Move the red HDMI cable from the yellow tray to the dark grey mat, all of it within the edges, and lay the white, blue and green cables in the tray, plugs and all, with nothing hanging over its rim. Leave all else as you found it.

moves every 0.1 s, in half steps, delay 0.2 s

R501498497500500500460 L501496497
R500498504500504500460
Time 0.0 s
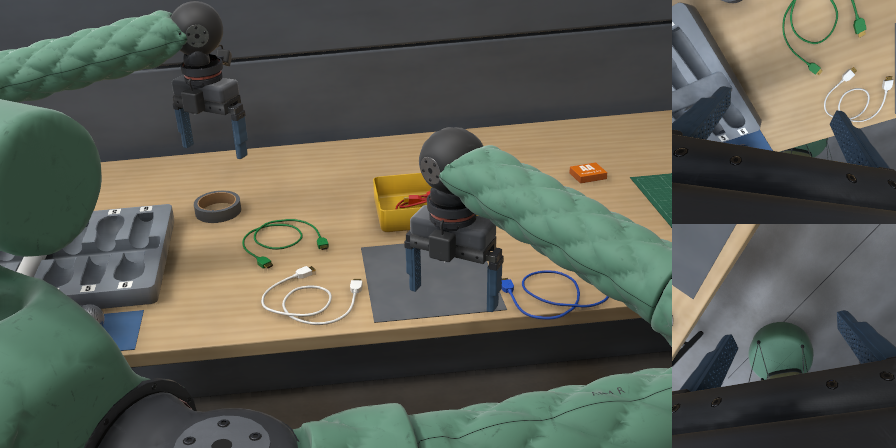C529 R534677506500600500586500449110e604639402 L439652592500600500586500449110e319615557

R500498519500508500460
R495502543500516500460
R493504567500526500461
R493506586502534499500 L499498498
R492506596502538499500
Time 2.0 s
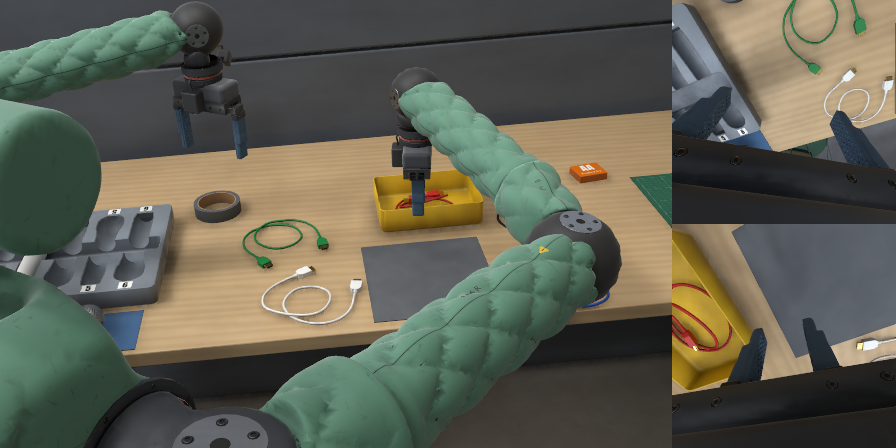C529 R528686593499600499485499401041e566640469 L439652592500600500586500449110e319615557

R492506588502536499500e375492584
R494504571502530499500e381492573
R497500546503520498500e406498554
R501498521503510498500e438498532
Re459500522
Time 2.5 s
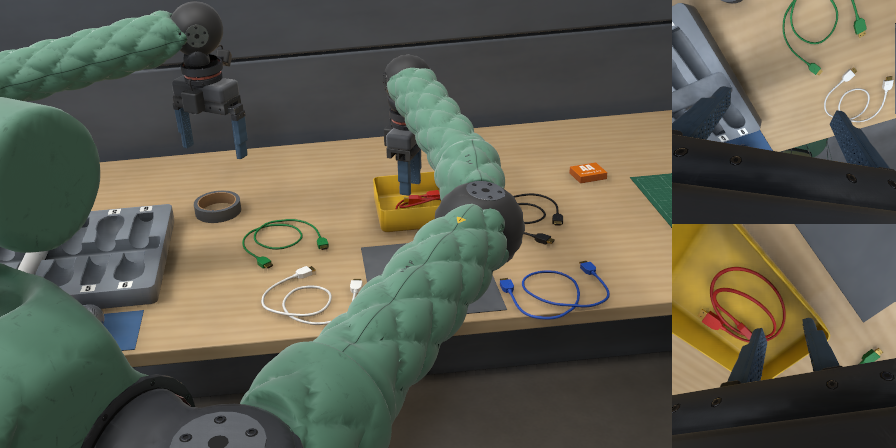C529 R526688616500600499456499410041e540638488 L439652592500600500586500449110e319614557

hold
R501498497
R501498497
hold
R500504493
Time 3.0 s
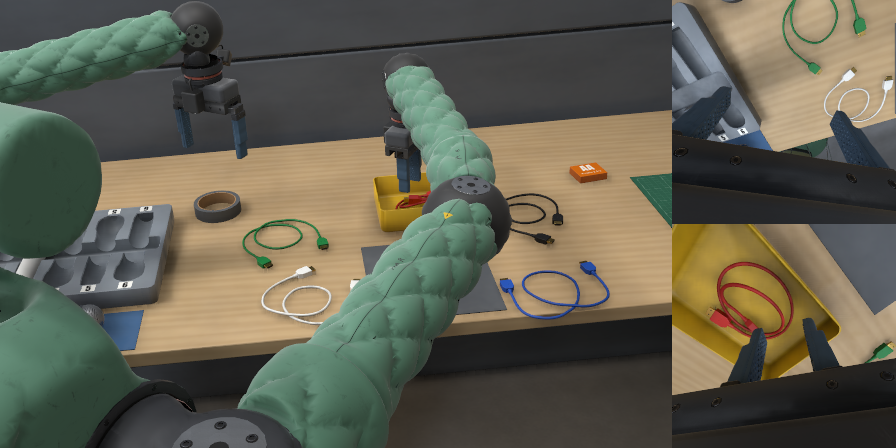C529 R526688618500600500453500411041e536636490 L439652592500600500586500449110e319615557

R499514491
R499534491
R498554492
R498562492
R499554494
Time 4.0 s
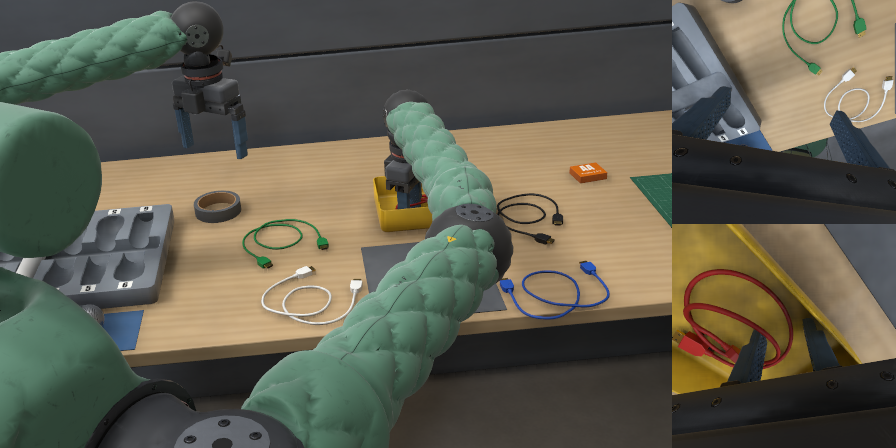C529 R525705617500600500453500411041e537646489 L439652592500600500586500449110e319615557

hold
R501496497501500502460 L501496497500500500460
L501496497500500500460
R500496496500500500500 L501496497500500500460
L500496496500500500460
L500496496500500500460
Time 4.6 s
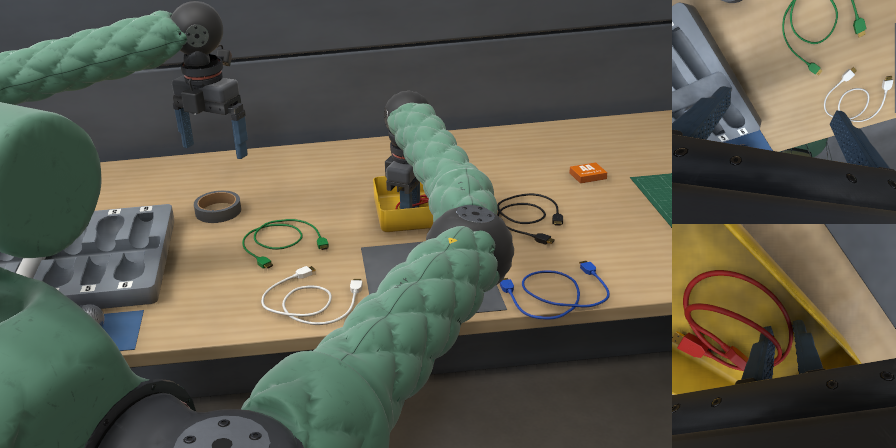C529 R526706617500600500453500412011e537647489 L439652592500600500586500449102e319615557

L501496497500500500467
hold
hold
L501498495
R501488497 L504502491502506499500
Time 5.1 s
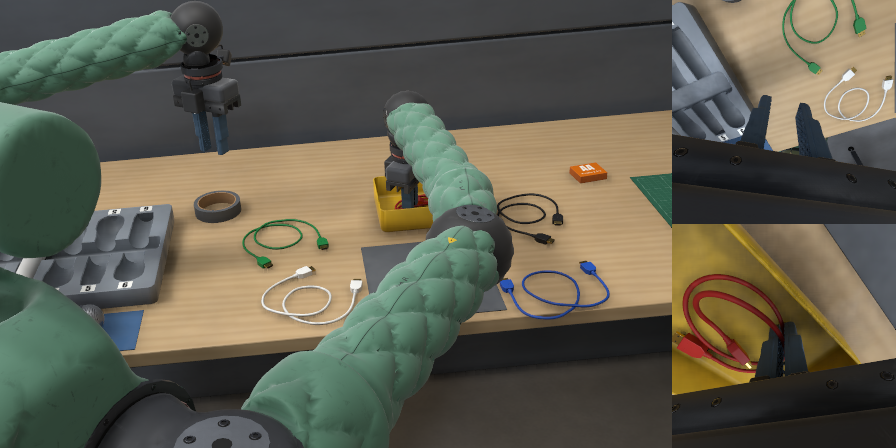C529 R526706617500600500453500412004e537647489 L439652592500600499586500449029e319615557

R502478499 L509506483502512499500
R504464500502500499500e469482518 L515514470501522502500
R505450501 L522522459501530502500
R510430506504500500500 L528528453500536500500
R511414507 L530530452500538500500
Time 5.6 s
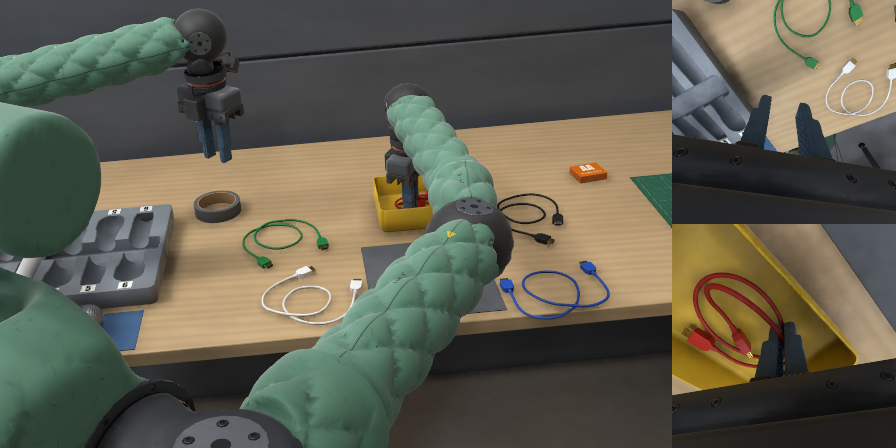C529 R526701617501600501453501411004e537644489 L442655588500600500579500439029e320616558

R514400508504498500500 L530530449500540500500
R512390509506498499500e459446522 L529530450500540500500e528514511
R514388508506498499500e455442522 L529530450500538500500e529510510
R514390503506498499500e455446522 L529530450500538500500
R511404491503494498500 L527530451500538500500
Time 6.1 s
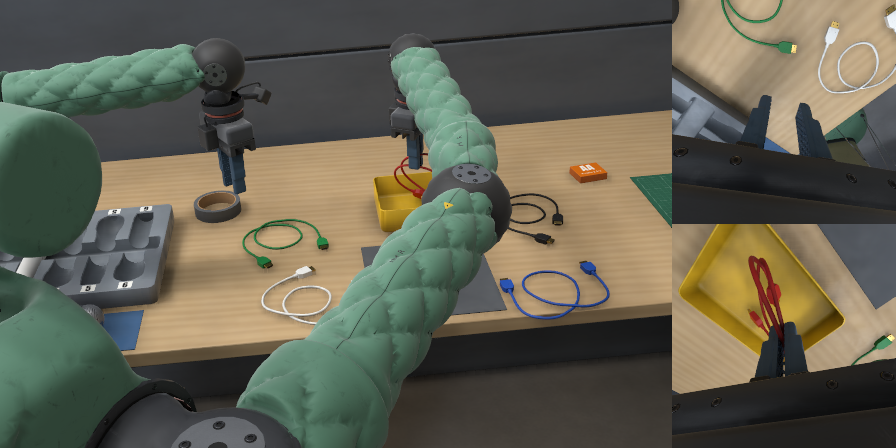C529 R530676621501600505454505411004e536632490 L449664576500600500552501415029e324619560

R508416479502490499500 L529530450500540500500
R504438460502486499500 L529530450500540500500
R500452442499482498500 L530530449500538500500
R494470420497476499500e560502464 L529530450498538501500
R488486405494470501500e567510456 L529530450498540501500
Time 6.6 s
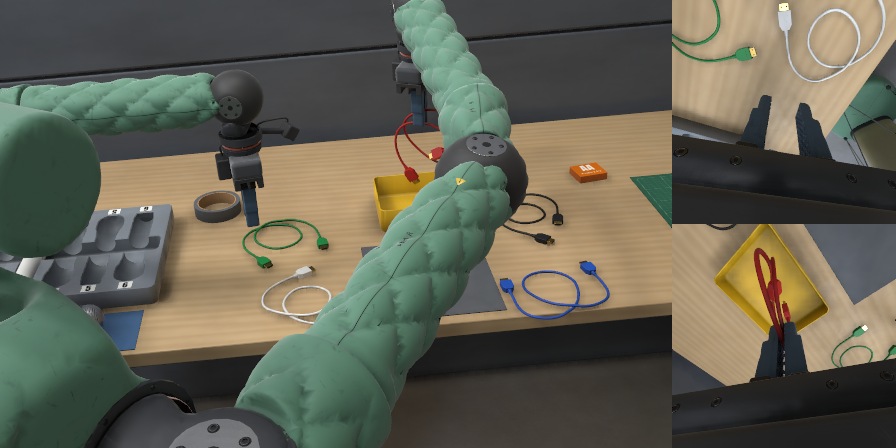C529 R532655616502600508463508408004e540620487 L457673563500600501518501402029e330622562

R487498392494466501500e575520446 L529530450499540498500
R485506388491466501500e567524448 L529530450499538498500
R484508395491468501500e556524453 L529532450500538500500
R486506410494472501500e544522460 L528530453500538500500
R489506427495478503500 L526528454500538500500
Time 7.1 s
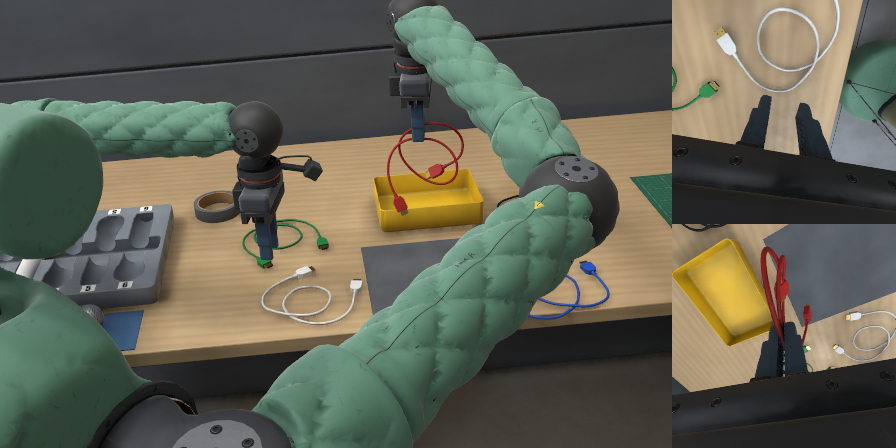C529 R528653590502600504490504401004e563622470 L464682550500600500482500402029e338626565

R491504442495484503500 L522526459500534500500
R493502460496488500500 L517518469500524500500
R496500474 L511510479500514500500
R497498488498496501500 L506502490
hold
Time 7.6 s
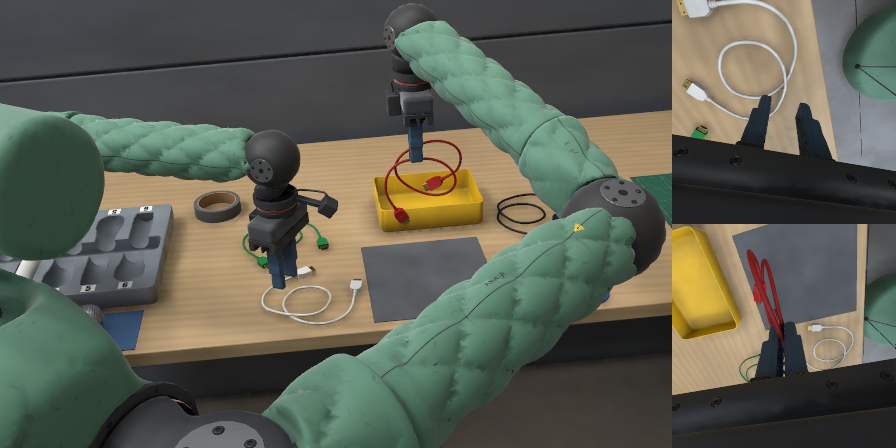C529 R526655575501600500506500400004e574625460 L470689541500600500455500411029e347630566

hold
hold
hold
R500496496 L500496496
R499494494 L501494495
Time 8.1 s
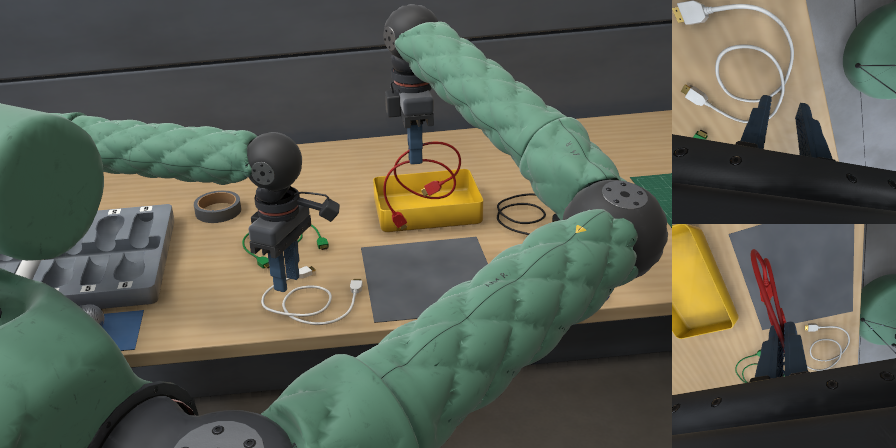C529 R526655574500600500507500400004e574625460 L470689540500600500454500411029e348630567

hold
L501496497
hold
hold
hold
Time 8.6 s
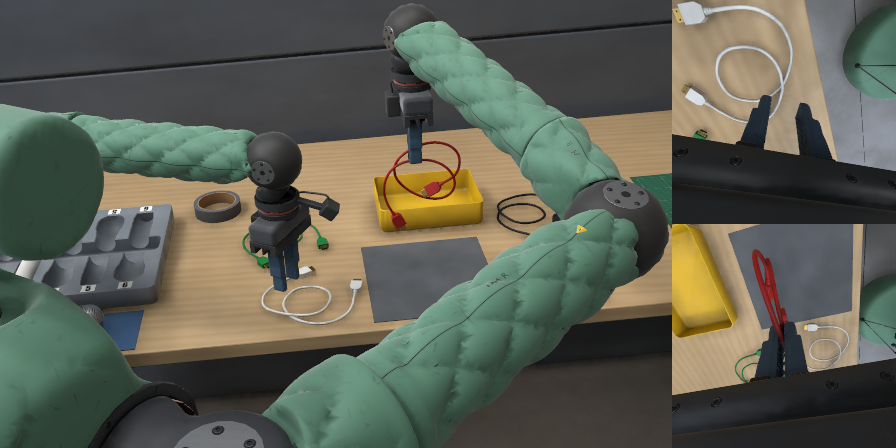C529 R526654574500600500508500400004e574625460 L470689540500600500454500411029e348630567

hold
hold
R501508497
R501524497 L501498497
R502550499 L501504497e505504501
R502572496 L502514499500502500500e510506501
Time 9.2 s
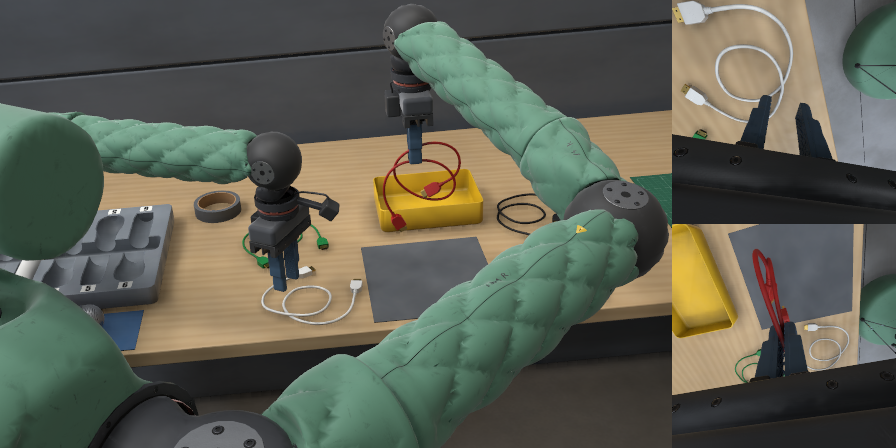C529 R526655574500600500507500400004e574625460 L470689540500600500454500411029e348630567

R502590487 L504526500
R505598476e512554486 L504538500500502500500
R506594459 L503542498
R504590444 L502542499502502499500
R503584435 L502536499
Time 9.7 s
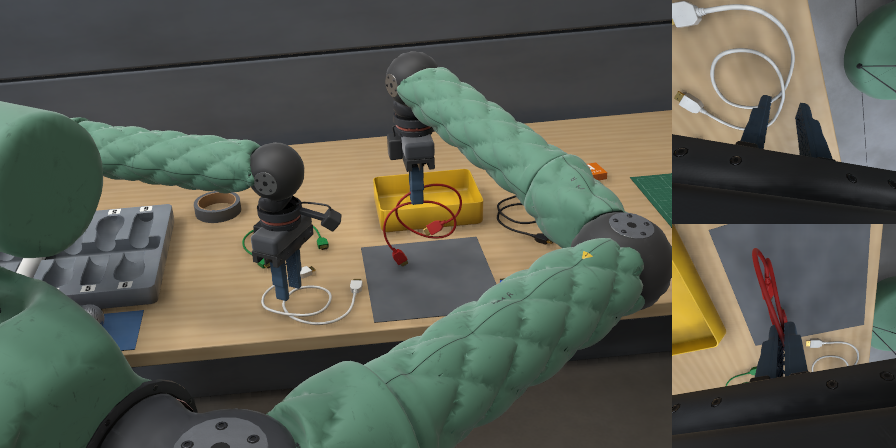C529 R526676572500600500508500400004e577636457 L471695540500600500453499412029e348632567

R504578437 L501532497e505518501
R504572449 L501526497
R504560463e510534478 L499518498
R502540480 L500510500
R500524488 L499504498
